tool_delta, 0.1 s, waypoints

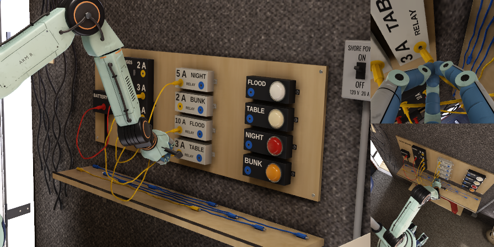R -47 427 1853, 34 43 84, -77 64 -1, 0, tips 0 -2 147, 5 5 149, -6 4 148. Base. Camera 583, 0 18 98, 100 -2 0

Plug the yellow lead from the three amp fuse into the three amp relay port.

R500498502500500500572t500540461i453471435m546472438 B500499500
